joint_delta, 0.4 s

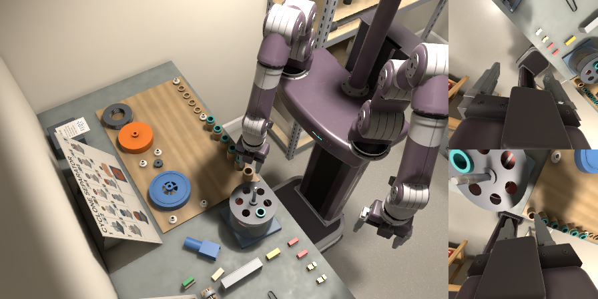R joints -33 24 28 106 1 22 -1, 350 4 208, 0 1 -100, 55 -84 0, 45. L joints 52 1 22 122 0 35 -20, 234 412 320, 0 0 -100, 53 -85 0, 94. Torso joints 851. Base. Camera 806 540 1313, -31 -47 -82, -85 53 1

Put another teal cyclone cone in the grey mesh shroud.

R592516591564475332529500 L499500500500499499501500 B500500500
